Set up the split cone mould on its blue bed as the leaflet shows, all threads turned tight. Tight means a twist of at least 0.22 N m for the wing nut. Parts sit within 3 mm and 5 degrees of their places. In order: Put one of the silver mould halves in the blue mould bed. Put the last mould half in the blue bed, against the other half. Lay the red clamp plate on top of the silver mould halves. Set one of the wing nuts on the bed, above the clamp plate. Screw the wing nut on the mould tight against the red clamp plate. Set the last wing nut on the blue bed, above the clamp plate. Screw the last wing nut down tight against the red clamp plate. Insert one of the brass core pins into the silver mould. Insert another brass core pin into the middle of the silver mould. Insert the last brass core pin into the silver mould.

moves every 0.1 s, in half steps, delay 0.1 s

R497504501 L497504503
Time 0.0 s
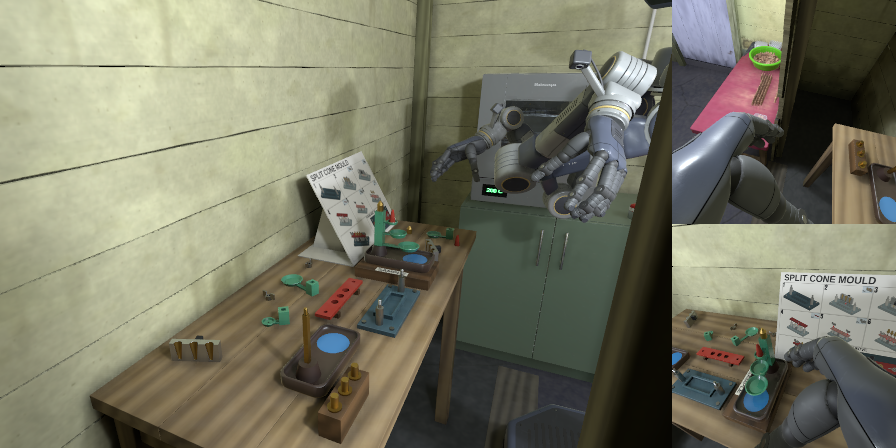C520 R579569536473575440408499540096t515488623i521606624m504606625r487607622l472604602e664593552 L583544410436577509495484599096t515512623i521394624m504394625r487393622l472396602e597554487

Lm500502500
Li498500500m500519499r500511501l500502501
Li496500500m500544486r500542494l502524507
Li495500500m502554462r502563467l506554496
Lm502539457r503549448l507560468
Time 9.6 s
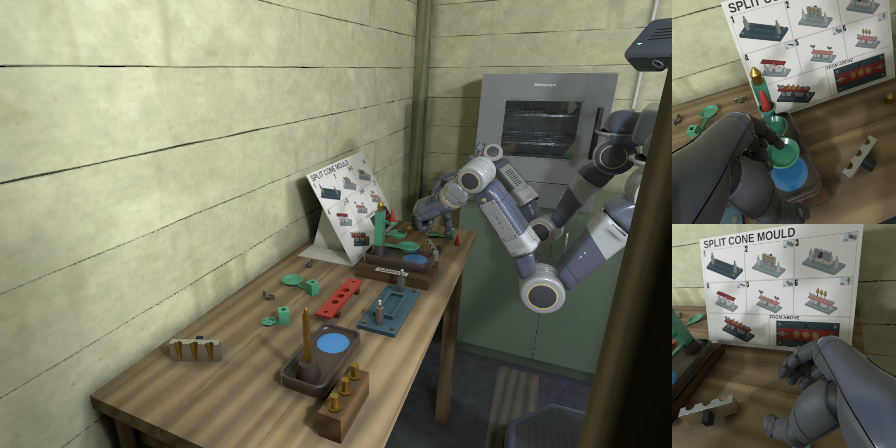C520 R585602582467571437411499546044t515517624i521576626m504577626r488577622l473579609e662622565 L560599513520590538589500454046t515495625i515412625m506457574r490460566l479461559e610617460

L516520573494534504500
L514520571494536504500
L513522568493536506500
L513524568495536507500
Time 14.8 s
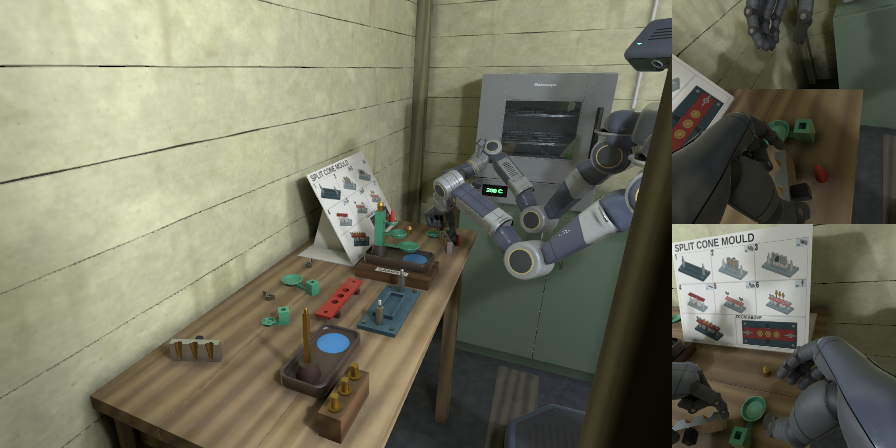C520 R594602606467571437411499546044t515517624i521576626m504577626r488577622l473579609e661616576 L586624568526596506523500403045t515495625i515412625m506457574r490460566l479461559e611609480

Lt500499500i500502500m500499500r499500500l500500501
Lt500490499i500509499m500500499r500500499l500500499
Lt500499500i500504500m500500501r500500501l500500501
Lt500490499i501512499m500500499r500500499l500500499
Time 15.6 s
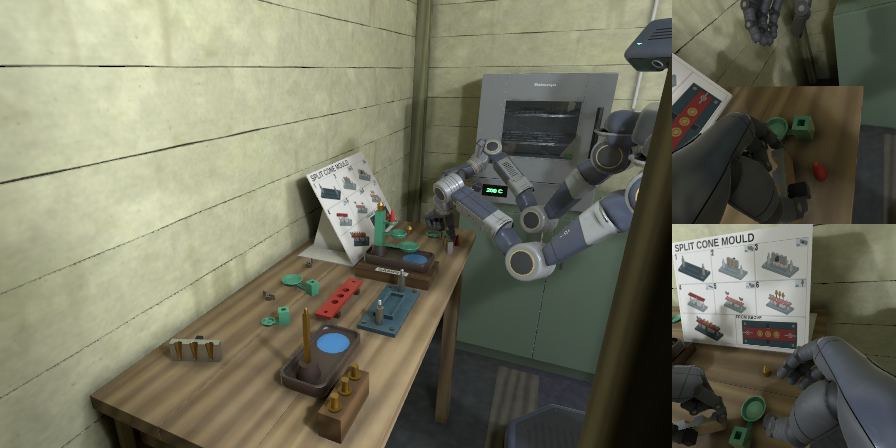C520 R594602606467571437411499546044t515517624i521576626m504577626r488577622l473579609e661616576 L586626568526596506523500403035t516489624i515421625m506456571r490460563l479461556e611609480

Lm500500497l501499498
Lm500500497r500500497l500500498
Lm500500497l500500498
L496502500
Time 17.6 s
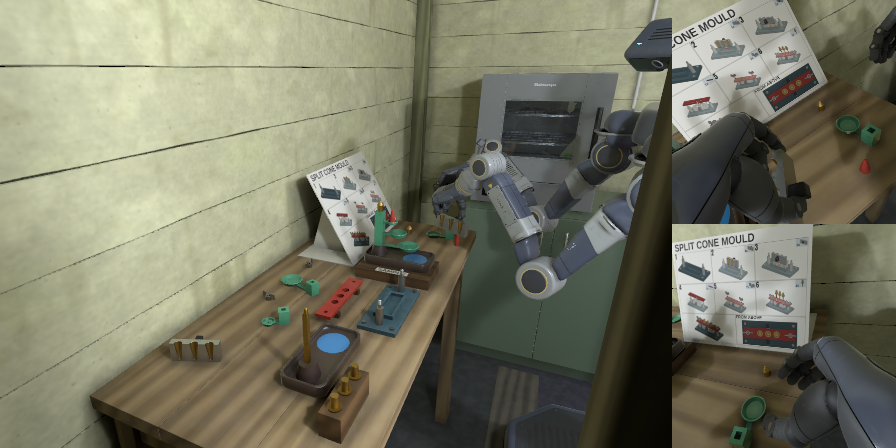C520 R594602606467571437411499546044t515517624i521576626m504577626r488577622l473579609e661616576 L579601542513595529580507440035t515488624i514421625m506455563r490457556l478458551e615617471

L470496436500464500500
L468496435500464500500
L466498434499462502500
L466502434499462502500
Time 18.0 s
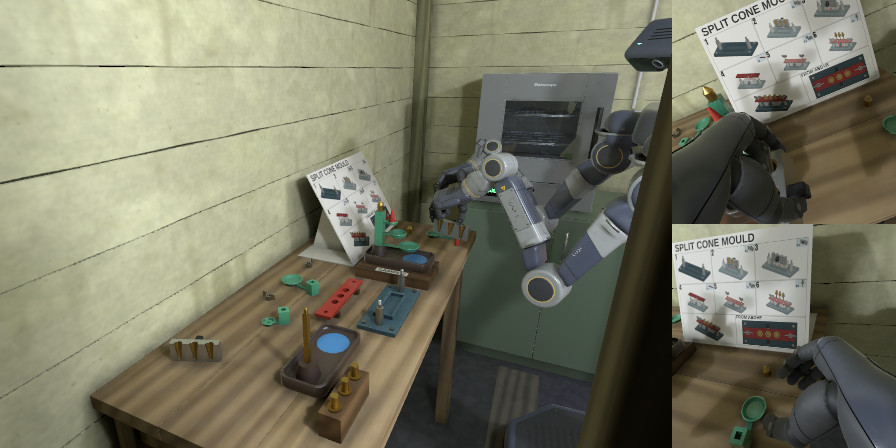C520 R594602606467571437411499546044t515517624i521576626m504577626r488577622l473579609e661616576 L572599528504594533593509465035t515488624i514421625m506455563r490457556l478458551e617619467

L465504436498464499500
L464504436498464499500
L461504437498464499500
L461506437498462499500
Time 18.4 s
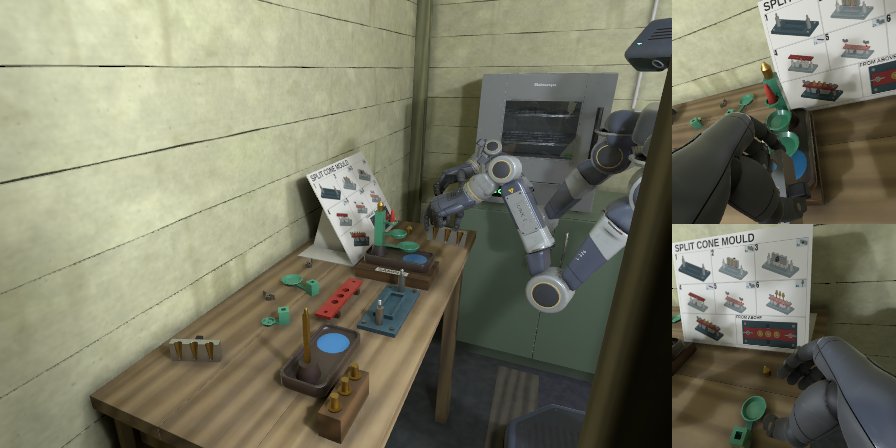C520 R594602606467571437411499546044t515517624i521576626m504577626r488577622l473579609e661616576 L565599514494595532599509492035t515488624i514421625m506455563r490457556l478458551e618621464

L458508438498462499500
L458508440498464499500
L457510441496464498500e490498487
L456510443496462498500
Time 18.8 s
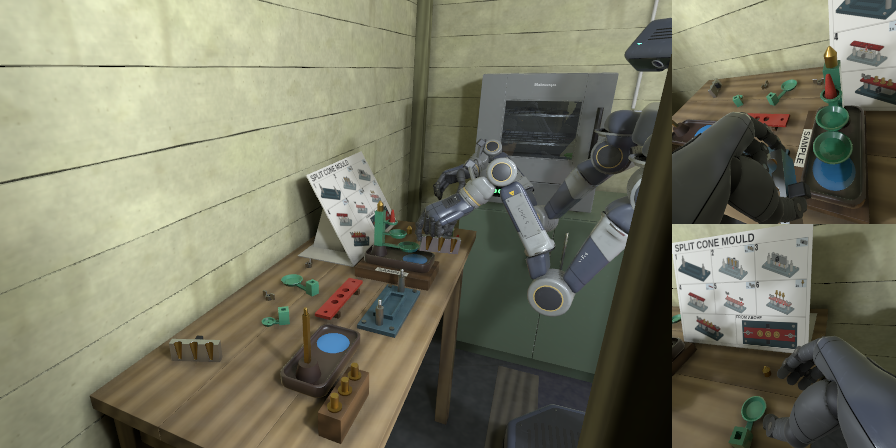C520 R594602606467571437411499546044t515517624i521576626m504577626r488577622l473579609e661616576 L556600500486595528598509520035t515488624i514421625m506455563r490457556l478458551e618621462

L455512445496462498500
L455514447497464497500
L454514449497464497500
L453516451497462497500
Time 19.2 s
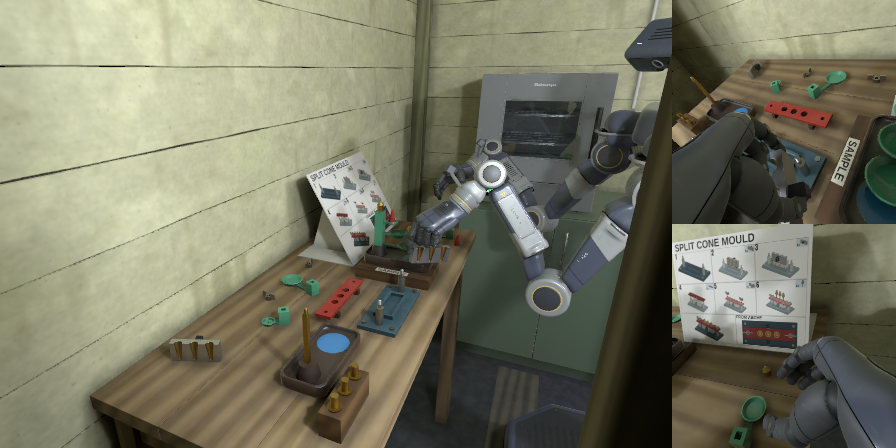C520 R594602606467571437411499546044t515517624i521576626m504577626r488577622l473579609e661616576 L547603488480596522589508546035t515488624i514421625m506455563r490457556l478458551e615620461

L453518455498462495500
L455518458498464495500
L454520460500464496500
L454522464500462496500
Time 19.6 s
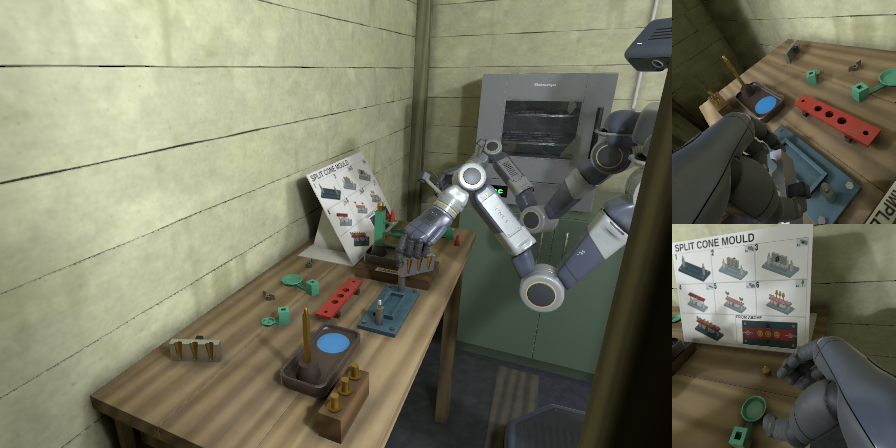C520 R594602606467571437411499546044t515517624i521576626m504577626r488577622l473579609e661616576 L537606477479597514573506569035t515488624i514421625m506455563r490457556l478458551e611617461

L457522467500462496500
L458524470500464496500
L460528475500464494500
L463530479500464494500
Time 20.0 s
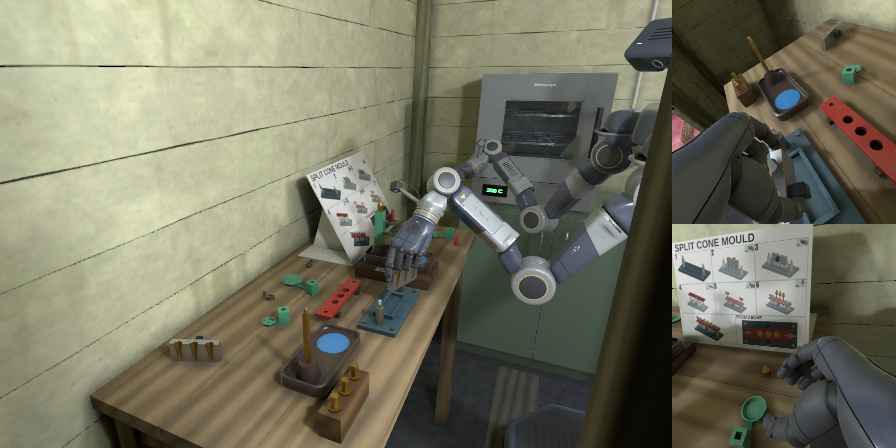C520 R594602606467571437411499546044t515517624i521576626m504577626r488577622l473579609e661616576 L528611470479597508551504586035t515488624i514421625m506455563r490457556l478458551e605613463

L471532486500468494500
L478534491500474496500
L485528494501482498500
L490518498
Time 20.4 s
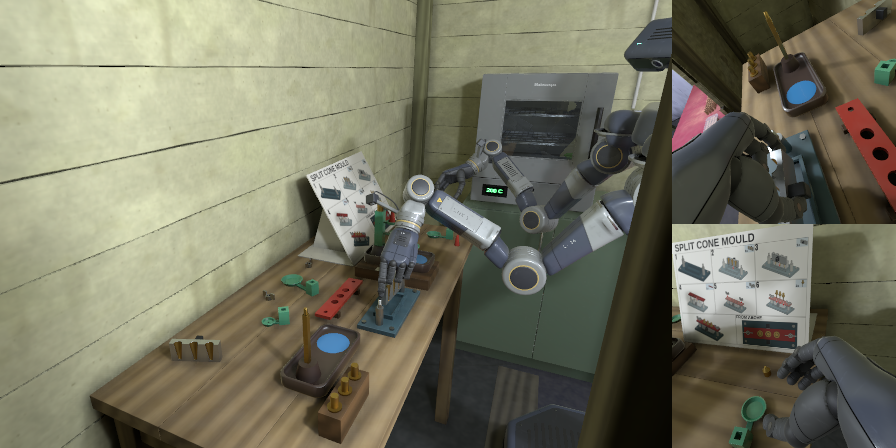C520 R594602606467571437411499546044t515517624i521576626m504577626r488577622l473579609e661616576 L522617466482598504529502596035t515488624i514421625m506455563r490457556l478458551e601608466

L494510500500498500500
hold
hold
hold
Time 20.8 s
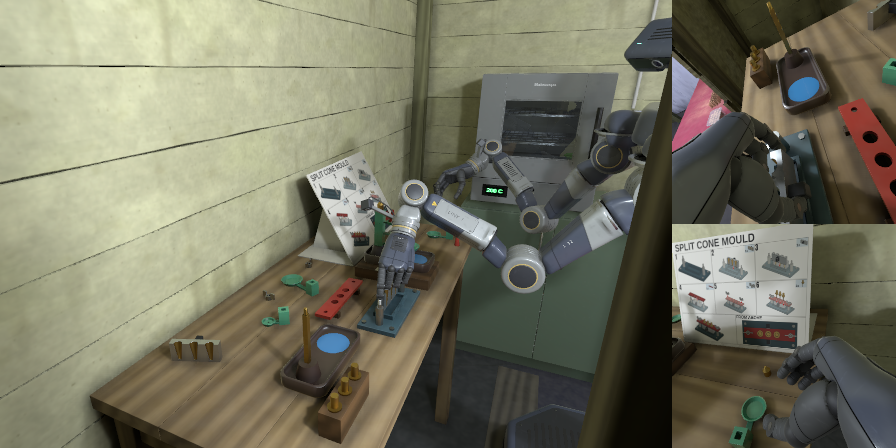C520 R594602606467571437411499546044t515517624i521576626m504577626r488577622l473579609e662616576 L521619465482598503525502597035t515488624i514421625m506455563r490457556l478458551e601607466

L498506499503500499500
L500510500503498497500
L498514499
L497516501501500498500
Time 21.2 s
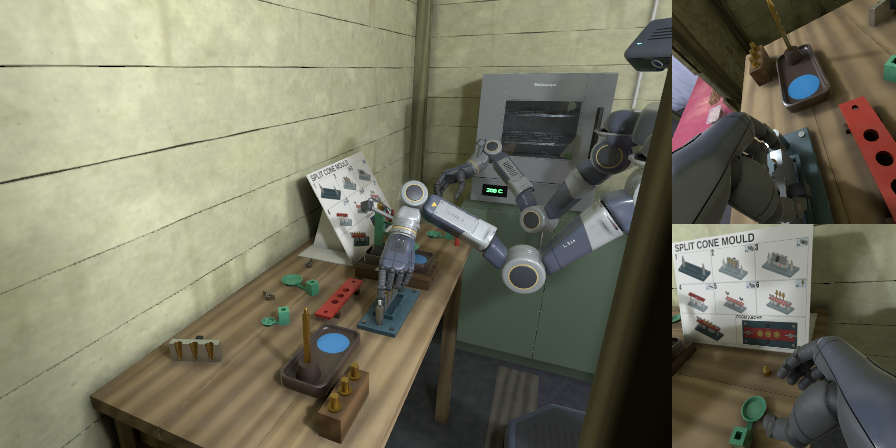C520 R594602606467571437411499546044t515517624i521576626m504577626r488577622l473579609e661616576 L522620465483598504524500597035t515488624i514421625m506455563r490457556l478458551e601607466

L496516500
L495514502
L495508502
L495504502
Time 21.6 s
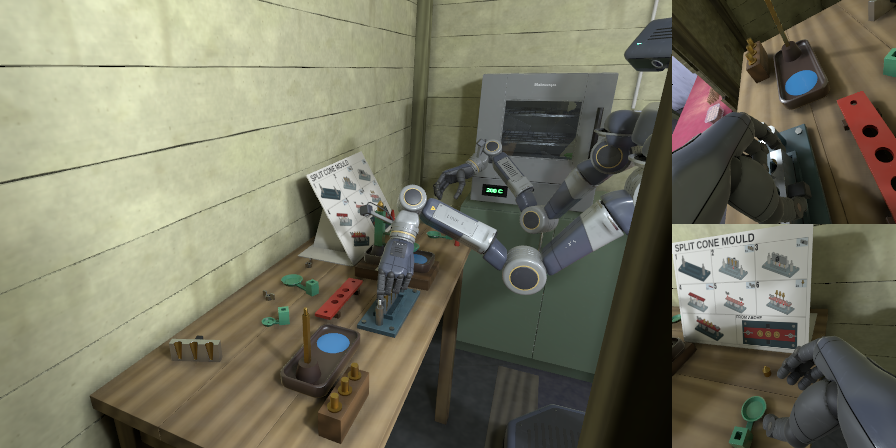C520 R594602606467571437411499546044t515517624i521576626m504577626r488577622l473579609e662616576 L521623465483598505525500597035t515488624i514421625m506455563r490457556l478458551e601608466

hold
hold
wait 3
L496504500
hold
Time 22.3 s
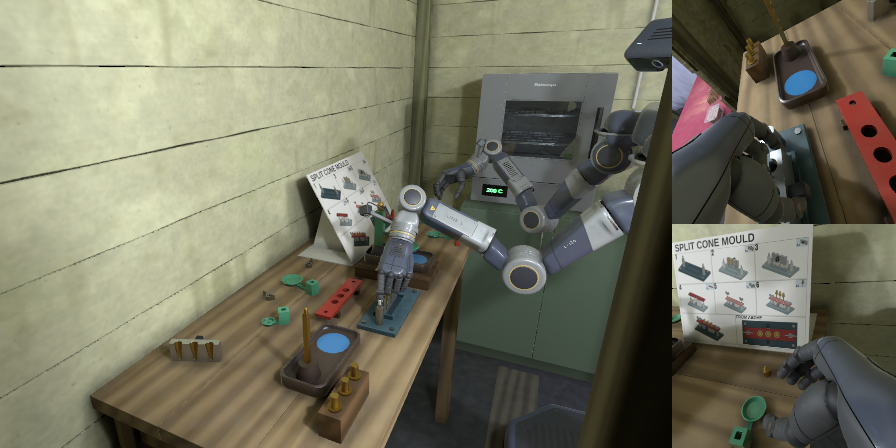C520 R594602606467571437411499546044t515517624i521576626m504577626r488577622l473579609e661616576 L521623466483598505525500597035t515488624i514421625m506455563r490457556l478458551e601608466

hold
R509492499 Lt501482498i503519497
R523478501 Lt500494500i501506500
R545458501 Lt500501500i500499500
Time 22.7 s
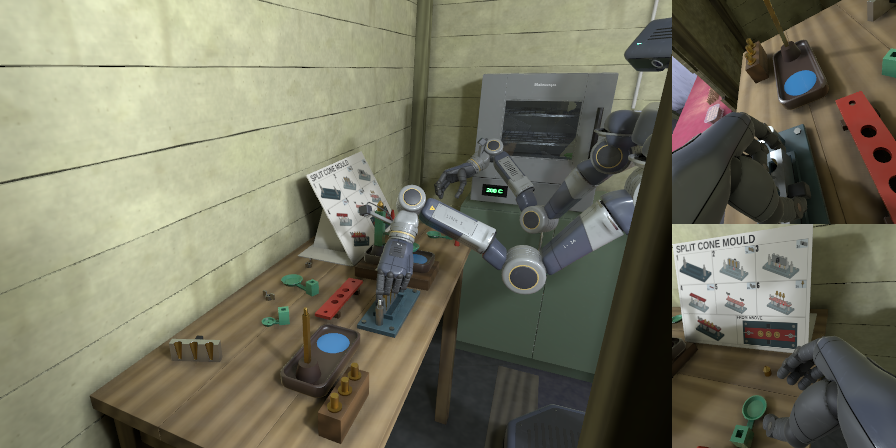C520 R596601606467571437411499546044t515517624i521576626m504577626r488577622l473579609e662616576 L521623466483598505524500597036t515489624i515421625m506455563r490457556l478458551e601608466

R562442502e525490534 Lt500502500i499498500
R573434502e544488550 L497502501t500503500i499497500
R579430502e556482559 L497500501t500503500i500496500
R580430500e571474564 L497490501i501495500m500501505r500502504l500501504
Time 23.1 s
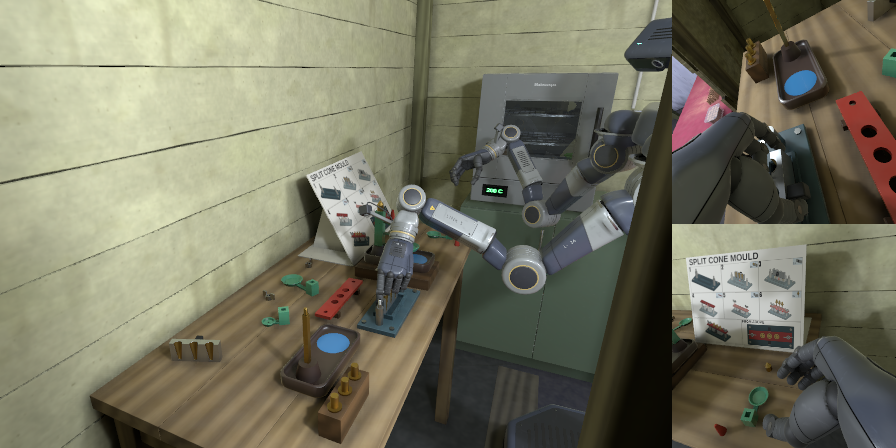C520 R610587606467571438411499546044t515517624i521576626m504577626r488577622l473579609e666614583 L521623466483598505525500597041t514492625i514417625m506455563r490457556l478458551e601608466

R580430500e589466567 L496476498i501497500m500502507r500501504l500501503
R581430498e597460563 L496460490502504505500t501500500m500501507r500502507l501502505
R578430495e594454556 L495450476504508510500t500496500i500504500m500500507r500501507l501502506
R554430490e578448547 L495452455506512517500t500489500i500505500
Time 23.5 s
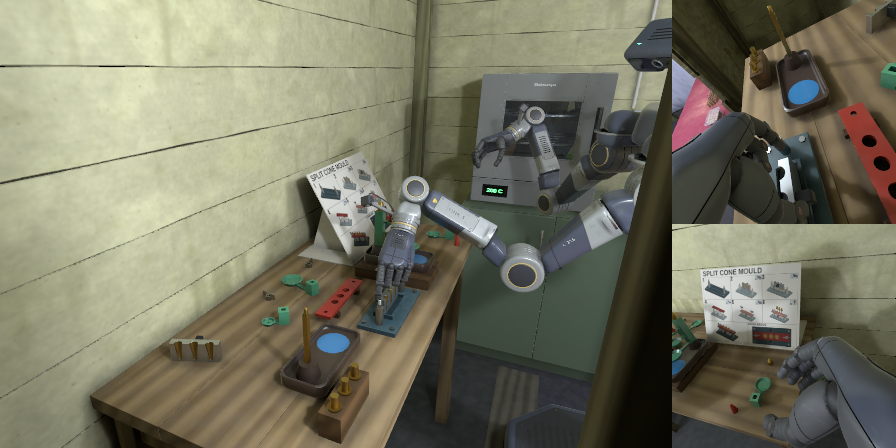C520 R629572606467571438411499546044t515517624i521576626m504577626r488577622l473579609e683607597 L521616464480598506526499596043t515493624i515414625m506457570r490459562l478460556e600607466

R522436483e560446539 L494462435506516522500i500505500
R470454477e542452530 L493474415509518525500t500497500i500505500
R430478476e530460523 L492484404511518526500t500498500i500505500
R410506476e511478511 L491490399513518527500t501497500i501505500
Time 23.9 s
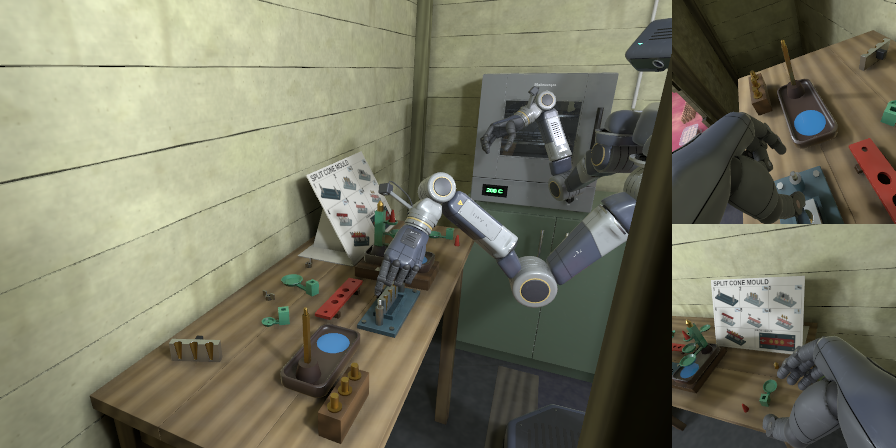C520 R630559602468571438411499545044t515517624i521576626m504577626r488577622l473579609e696596606 L520607449465593515538499592031t515485625i515421625m506457574r490460566l479461559e603612458

R412524482e488500502 L491492399513518527500t502482497i502518497m500500497r500500498l500499498
R434528488e483512495 L491492399513518527500t500496499i500506499m500500499r500501500l500499500
R457526495 L491494406514518525500t499504500i499495500m500500501r500500501l500500501
R479516498 L494494420514518525500t499509501
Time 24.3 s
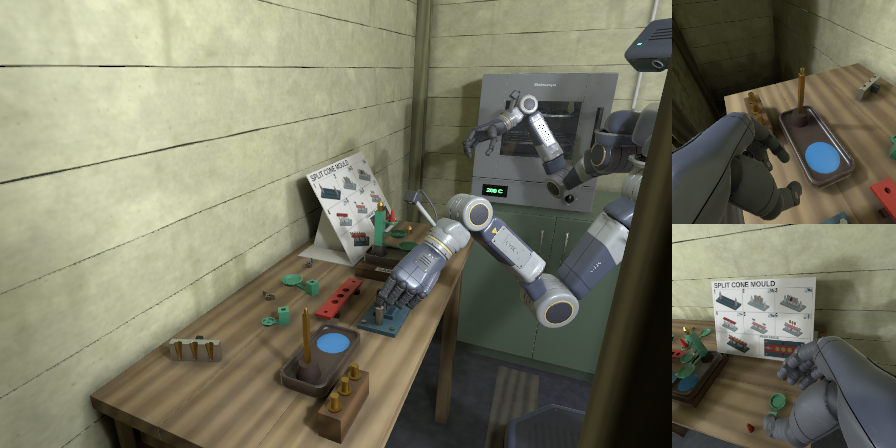C520 R614563598468571437411500545044t515517624i521576626m504577626r488577622l473579609e694593607 L518604428451582530551499586016t516475623i516432624m506457573r490460565l478460559e609618448

L497496434512516522500
L497496455510512517500
L495500476509506510500
R497504503 L495502491
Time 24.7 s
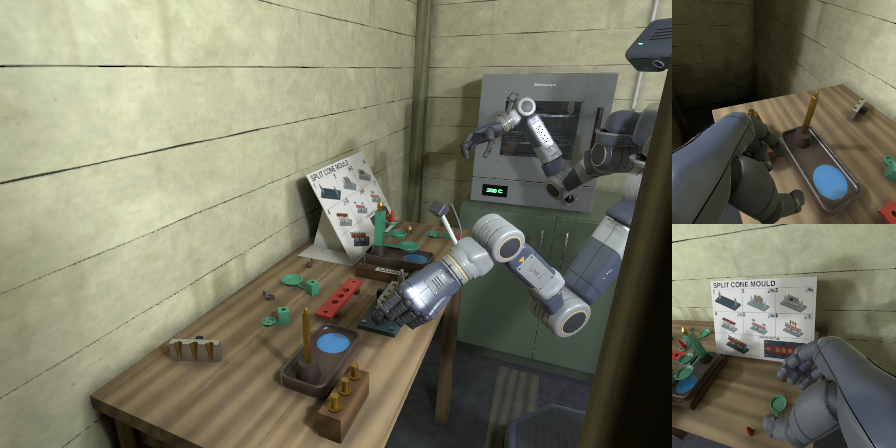C520 R613564598468571437411499545044t515517624i521576626m504577626r488577622l473579609e693594606 L517602416444571542560500580027t515482624i515424625m506457574r490460566l478461560e611620443

hold
L497502501500500500500
R497502501
L498504499
B505503502
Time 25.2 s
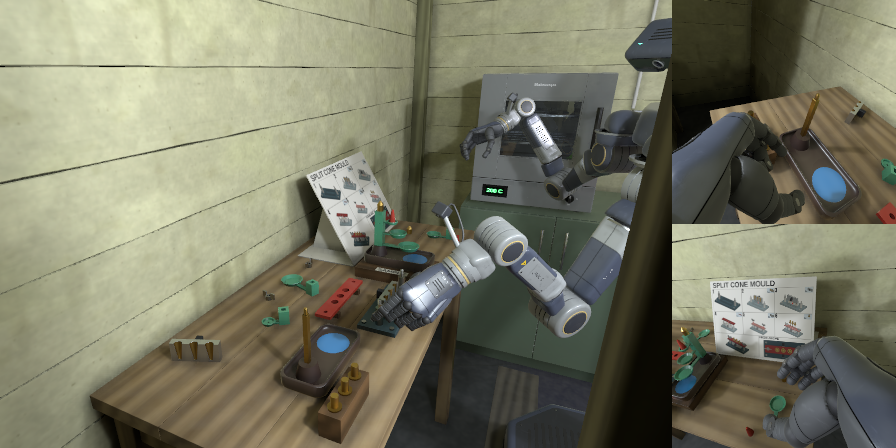C520 R613565598467571437411499546044t515517624i521576626m504577626r488577622l473579609e693595606 L517601415443570543560499580027t515482624i515424625m506457574r490460566l478461560e612620442

B514509507
B524516512
B532522517
B540527520
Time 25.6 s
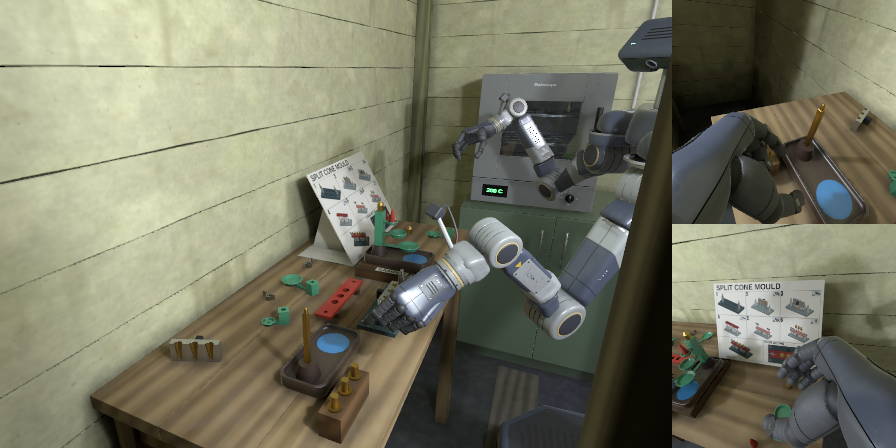C520 R603565595469571436410499543044t515517624i521576626m504577626r488577622l473579609e684595605 L511601410442570542558500581027t515482624i515424625m506457574r490460566l478461560e606620439

B546531523
B551534526
B553537528
B554538528
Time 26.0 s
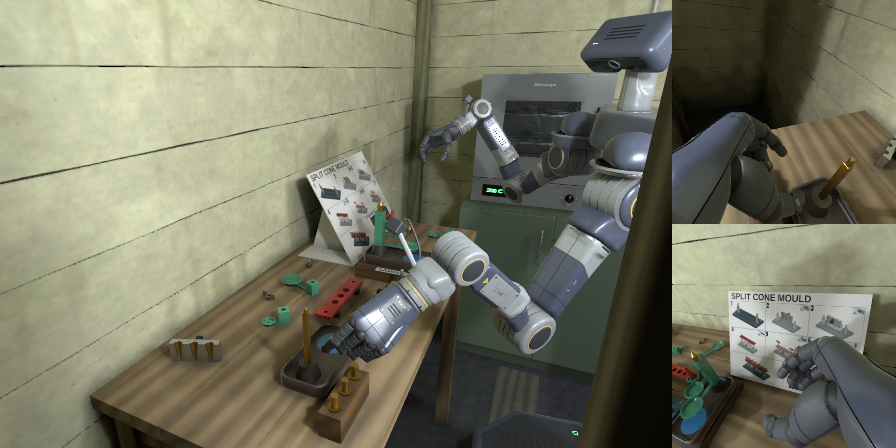C520 R570565582474571434407499536044t515517624i521576626m504577626r488577622l473579609e653594599 L493601391439570537552500585027t515482624i515424625m506457574r490460566l478461560e587620429

B553537527
B551535526
B547532524
B541527521
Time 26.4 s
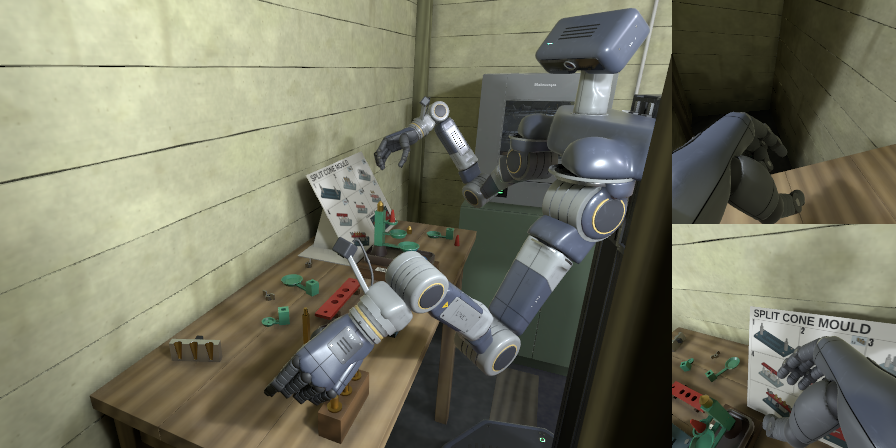C520 R534565567480571432404500529044t515517624i521576626m504577626r488577622l473579609e616595589 L473602369437570532545500589027t515482624i515424625m506457574r490460566l478461560e564620413

B534522518
B526517514
B518511511
B509505506
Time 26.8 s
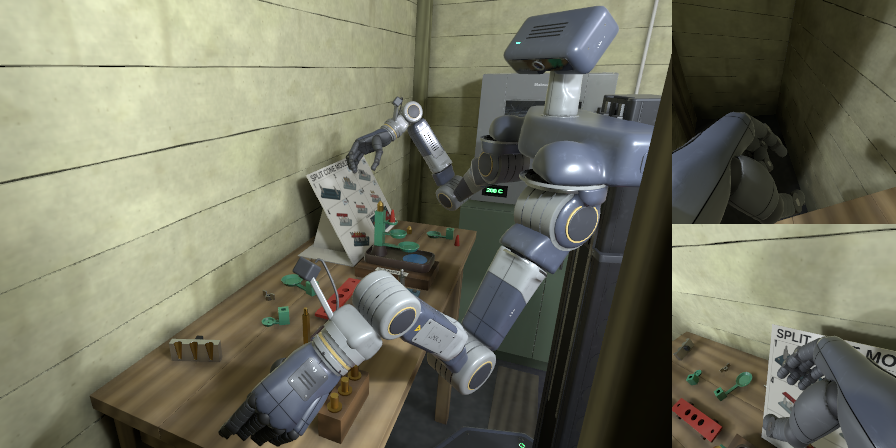C520 R514564553483571432403499524044t515517624i521576626m504577626r488577622l473579609e594594581 L463603353435570530540499591027t515482624i515424625m506457574r490460566l478461560e551620403

hold
hold
hold
hold
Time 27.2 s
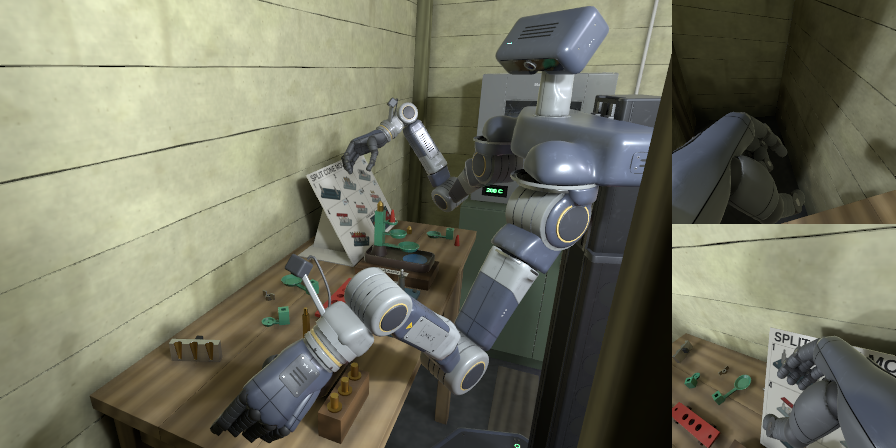C520 R513565555483571431403500524044t515517624i521576626m504577626r488577622l473579609e591595580 L461602355435570529541500591027t515482624i515424625m506457574r490460566l478461560e548620402

hold
hold
hold
hold
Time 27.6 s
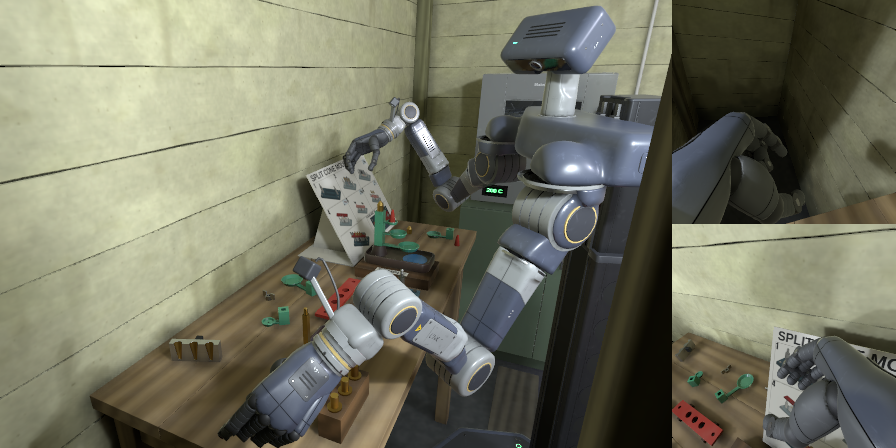C520 R514565554483571431403499523044t515517624i521576626m504577626r488577622l473579609e591595580 L464602353435570529540499592027t515482624i515424625m506457574r490460566l478461560e550620401

hold
L496498509499504497500t500504500i500496500 B500500500
L490494520496510494500t500512500i500488500
L477490536494518489500
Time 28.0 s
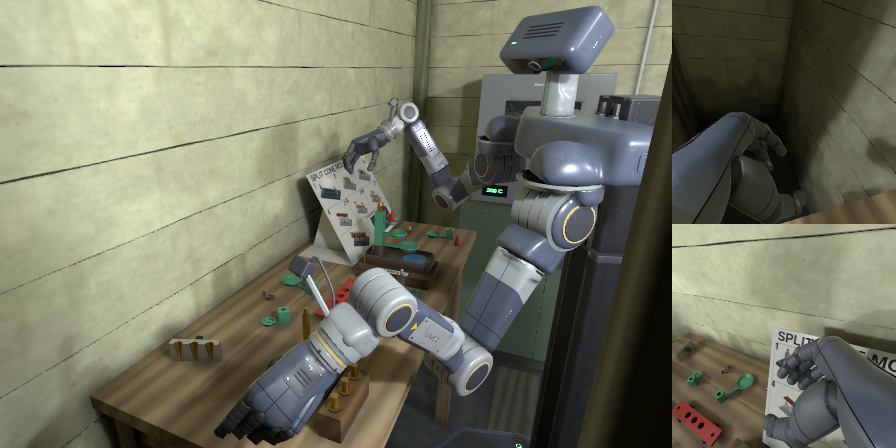C520 R513565554483571431403500524044t515517624i521576626m504577626r488577622l473579609e591595580 L462602355437571530542499591031t515485624i515421625m506457574r490460566l478461560e549620401

L466488551492524484500i500493500
L457488564489528480500
L453490572487530479500
L454492576486530481500
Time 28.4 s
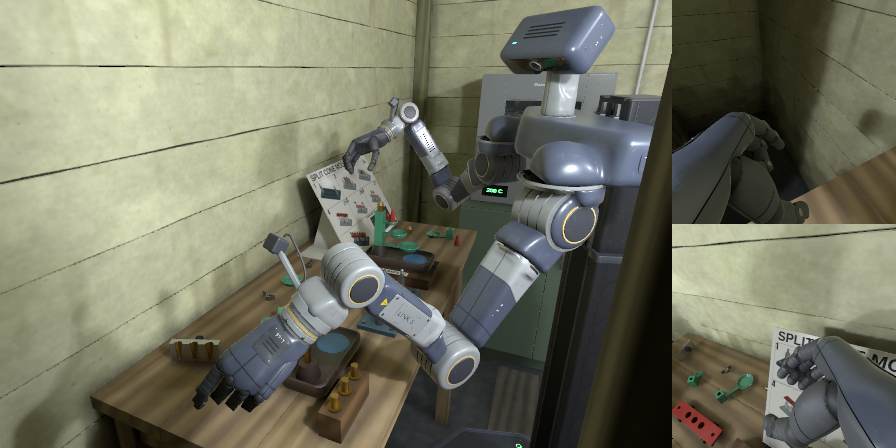C520 R513565554483571432403500524044t515517624i521576626m504577626r488577622l473579609e591595580 L455599367452581534558499582045t515494624i515412625m506457574r490460566l478461560e542615400

L452496582483530482500
L448500585483530484500
L445502588483530484500
L444504590482530486500
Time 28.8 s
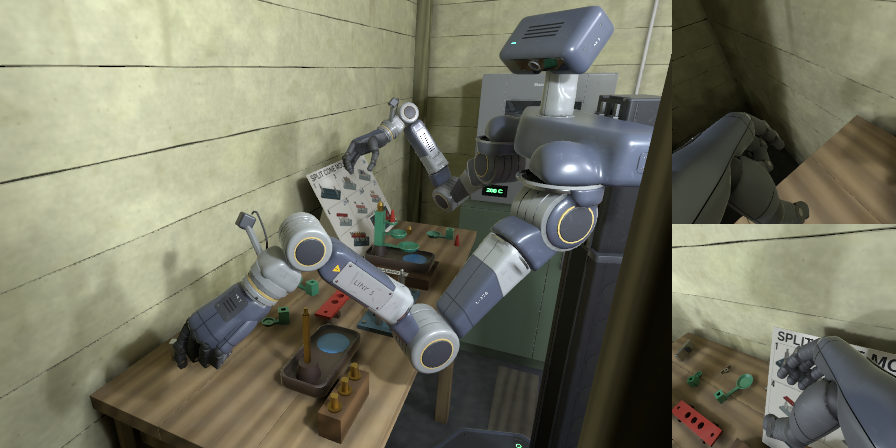C520 R513565554483571431403500524044t515517624i521576626m504577626r488577622l473579609e591595580 L444599386472590532575500566045t515494624i515412625m506457574r490460566l478461560e534608402

L445508592481530488500
L445514592481528488500
L445518592480528490500
L449524589480530492500
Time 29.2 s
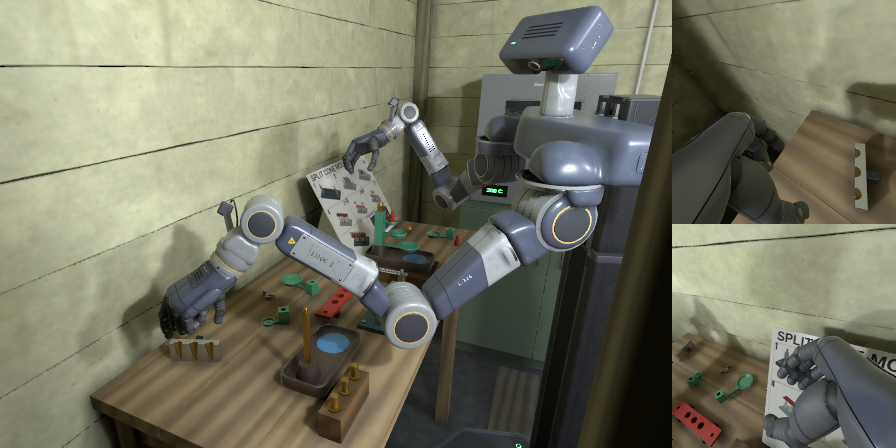C520 R513565554483571431403500524044t515517624i521576626m504577626r488577622l473579609e591595580 L432601406488597523588500548045t515494624i515412625m506457574r490460566l478461560e526599406

L450532585478530491500
L456544575479530494500
L464552563480528496500
L476556544484522498500
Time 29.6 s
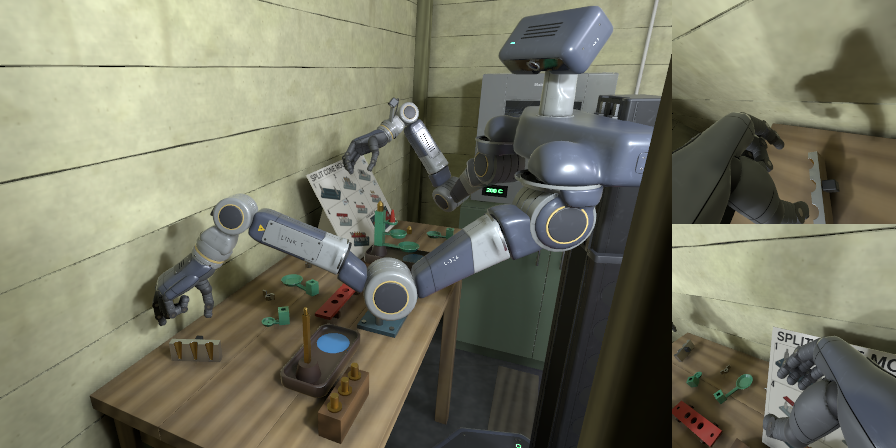C520 R513565554483571431403500524044t515517624i521576626m504577626r488577622l473579609e591595580 L421609423498600508596499527045t515494624i515412625m506457574r490460566l478461560e519590413

L484554528487516499500
L493542512494510500500
L498524504
L503512499
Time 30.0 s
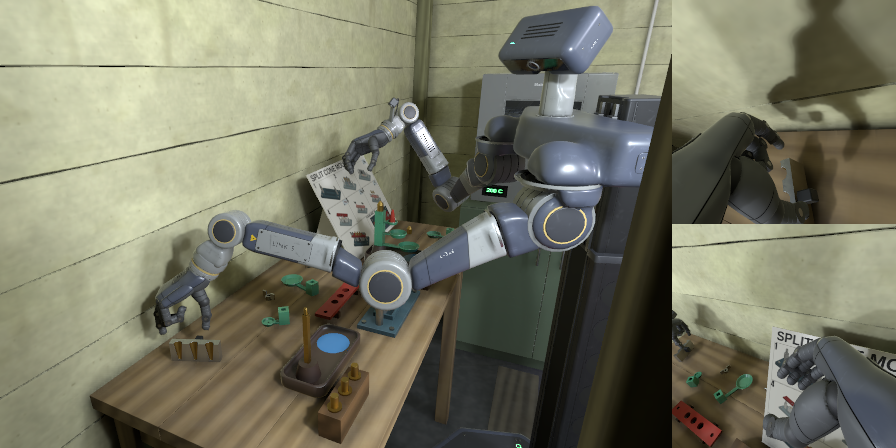C520 R513565554483571432403500524044t515517624i521576626m504577626r488577622l473579609e591595580 L418619429500600500599500516045t515494624i515412625m506457574r490460566l478461560e518587417

hold
hold
hold
hold
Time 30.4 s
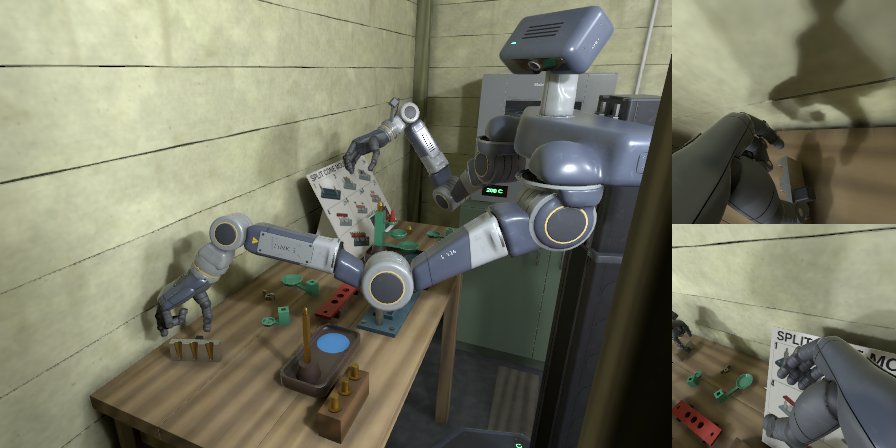C520 R514565554483571431403500524044t515517624i521576626m504577626r488577622l473579609e591595580 L418620429500600500599500516045t515494624i515412625m506457574r490460566l478461560e519588417

hold
L503500497
L507498494
L507500492
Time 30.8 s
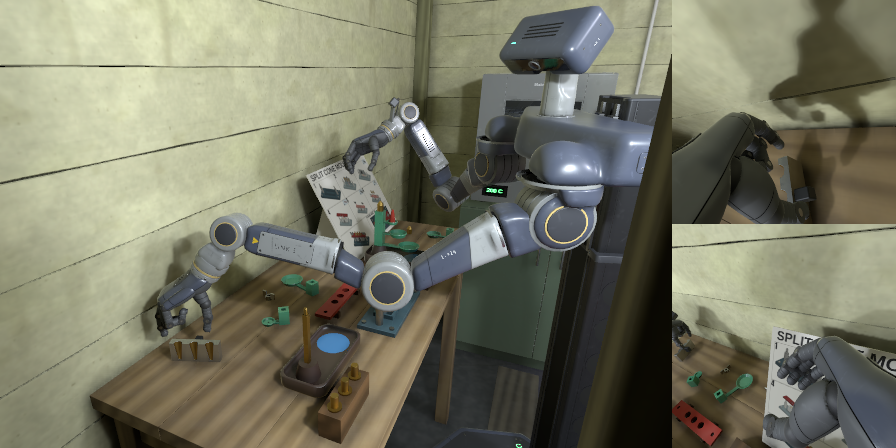C520 R514565554483571431403500524044t515517624i521576626m504577626r488577622l473579609e591595580 L418619429500600500599500517045t515494624i515412625m506457574r490460566l478461560e519588417

hold
hold
hold
L500504496
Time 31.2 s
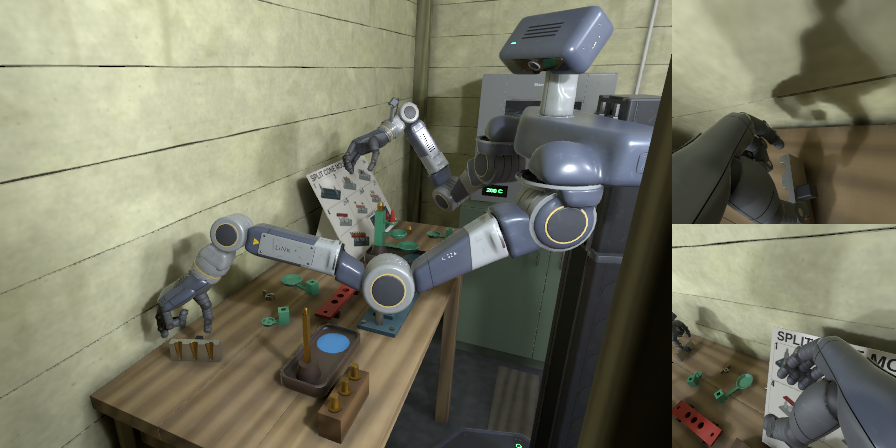C520 R514565554483571431403500524044t515517624i521576626m504577626r488577622l473579609e591595580 L419620428500600500599500517045t515494624i515412625m506457574r490460566l478461560e519589416

L499512493
L499522491
L500528494t500497500i500502500
L502524496t500498500i500503500
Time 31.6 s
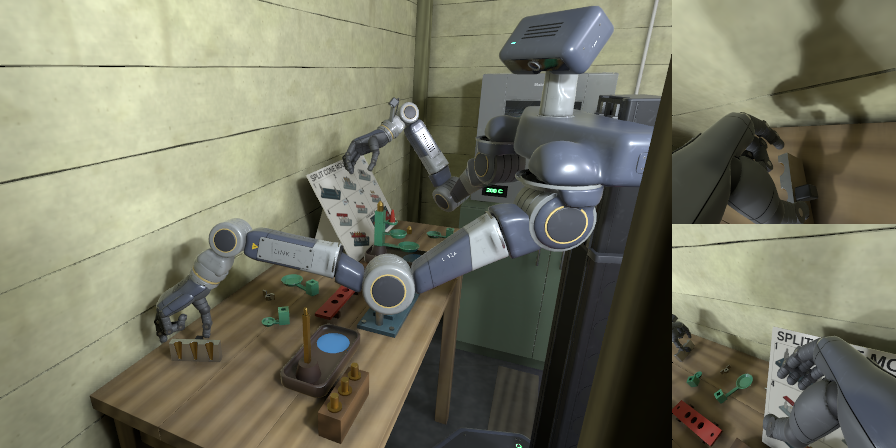C520 R514565554483571431403500524044t515517624i521576626m504577626r488577622l473579609e591595580 L418623427500600500599500517045t515494624i515412625m506457574r490460566l478461560e519589416

L503514499
L503508499
hold
hold
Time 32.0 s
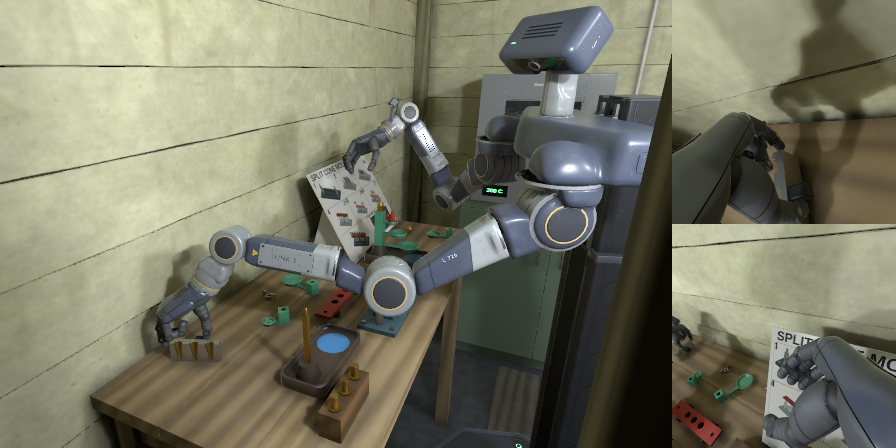C520 R514565554483571431403500524044t515517624i521576626m504577626r488577622l473579609e591595580 L418625427500600500599500517042t515492624i515414625m506457574r490460566l478461560e520590416

Lt500496500i500505500
Lt500495500i500506500
Lt500495500i500506500
Lt500499500i500501500
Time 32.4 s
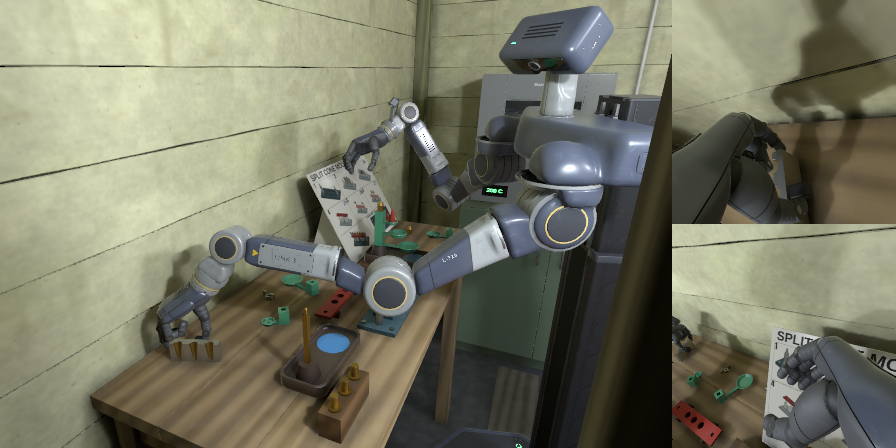C520 R514565554483571431403500524044t515517624i521576626m504577626r488577622l473579609e591595580 L418625427500600500599500517037t515490624i515418625m506457574r490460566l478461560e520590416

Lt501491500i501509500m500500499r500500499l501500499
Lt501482498i502518498m500500497r500500497l501500497
Lt501476497i502523496
Lm500500497r500500497l501500497
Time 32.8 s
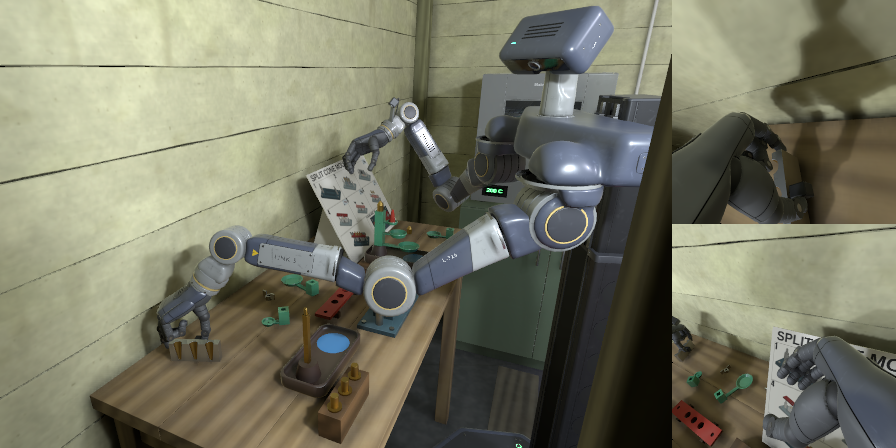C520 R514565554483571431403500524044t515517624i521576626m504577626r488577622l473579609e591595580 L418625427500600500599500517035t515488624i515420625m506457572r490460564l479461558e520590416

Lt501475496i502524495m500500497r500500497
Lm500500497r500500497l500500498
Lm500500497r500500497l500500498
hold
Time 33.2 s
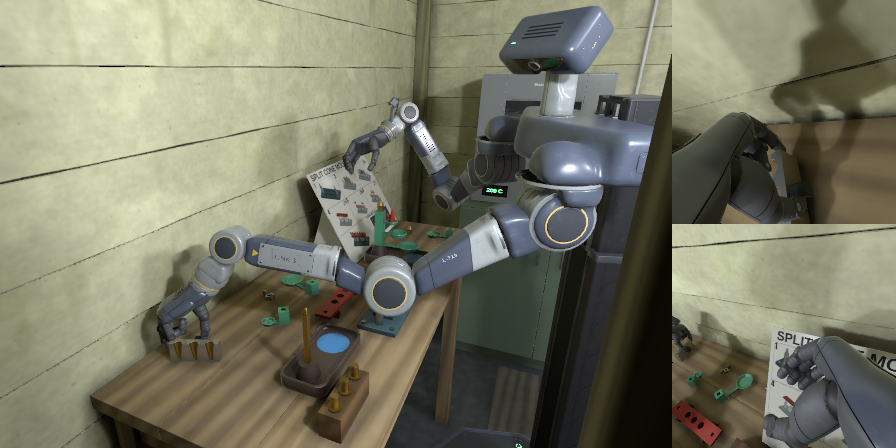C520 R514565554483571431403500524044t515517624i521576626m504577626r488577622l473579609e591595580 L418625427500600500599500517034t515488624i515420625m506456569r490460561l479461555e520590416

Lt502476496m500500497r500499497l500499498
L504500500
Lm500500497l500499498
L504500500m500499498r500499498
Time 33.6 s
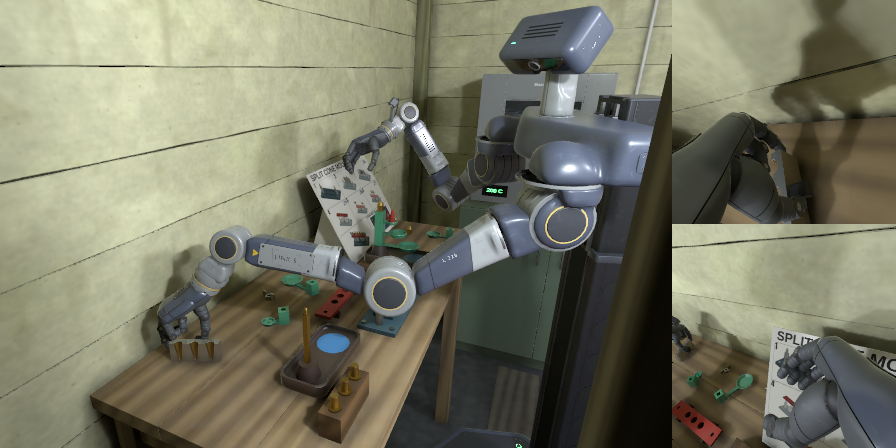C520 R514565554483571431403500524044t515517624i521576626m504577626r488577622l473579609e591595580 L418625427500600500599500517034t515488624i515420625m506456565r490459558l479460553e520590416

hold
hold
Lt501476496m500499499r499498499l500499499
L503496497
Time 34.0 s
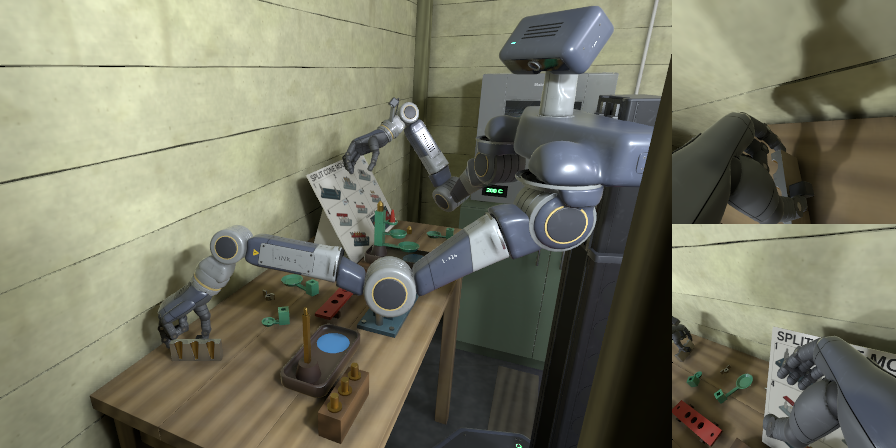C520 R514565554483571431403500524044t515517624i521576626m504577626r488577622l473579609e591595580 L418625428500600500599500517035t515488624i514421625m506455564r490458556l479459551e520590416

L503488497
L510474497500502500500
L520458498499506502500
L540448497498514499500
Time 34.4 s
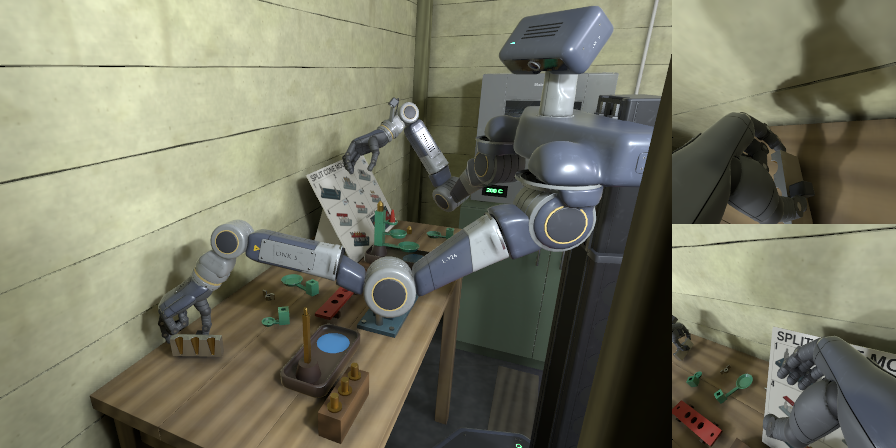C520 R514565554483571431403500524044t515517624i521576626m504577626r488577622l473579609e591595580 L419621428500600500599500515035t515488624i514421625m506455563r490457556l478458551e520590416

L561442494498522499500
L578442495500528500500
L590448498500532500500
L597452501499532497500
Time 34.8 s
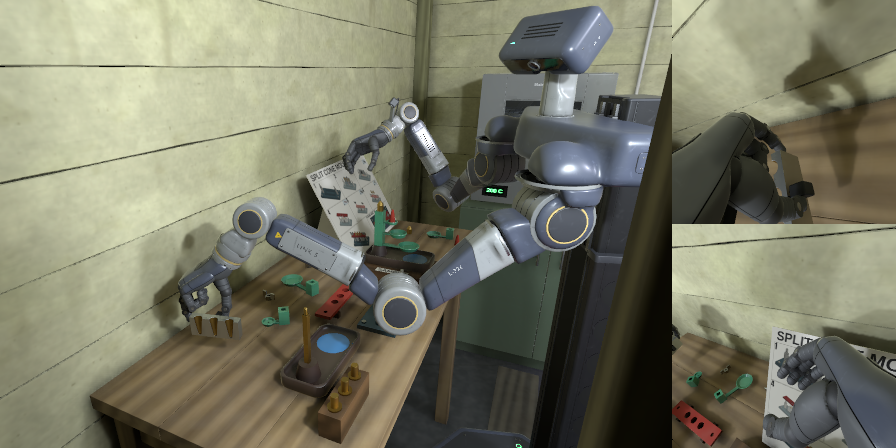C520 R514565554483571431403500524044t515517624i521576626m504577626r488577622l473579609e591595580 L433609427499600499600501498035t515488624i514421625m506455563r490457556l478458551e524598413

L599454501499530497500e521526480
L599456506499530497500
L599458506499530497500
L600460508501532498500
